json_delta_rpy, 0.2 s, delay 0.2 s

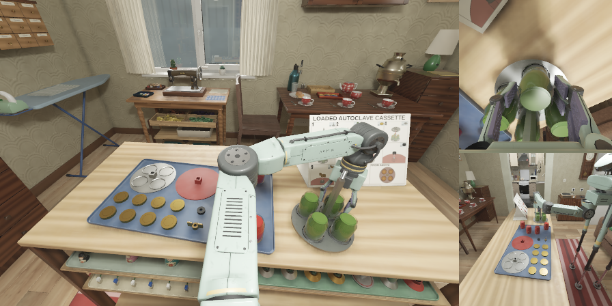R 682 -318 67, -7 5 -100, -58 -81 -1, 68. Base. Camera 244 6 559, 82 6 -57, 7 -100 0

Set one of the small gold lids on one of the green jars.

{"arm": {"position": {"x": 4.4, "y": 0.5, "z": 38.3}}}
